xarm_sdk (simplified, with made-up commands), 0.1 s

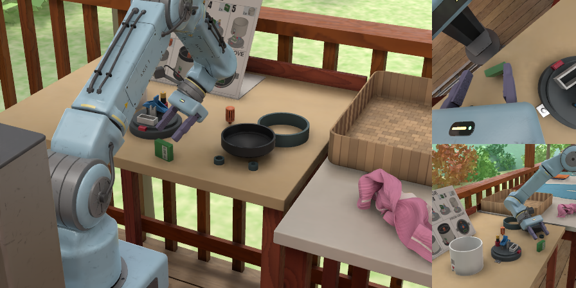R 527 104 868, -70 35 -62, 48 87 -4, 59. Camera -670 -627 1572, 79 39 -47, 44 -90 0
arm.set_servo_cartesian([526.7, 103.6, 868.3, -176.0, -51.5, 148.0])
arm.set_gripper_position(696)

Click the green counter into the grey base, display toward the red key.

arm.set_servo_cartesian([524.4, 96.9, 870.9, -175.8, -47.3, 139.6])
arm.set_gripper_position(353)
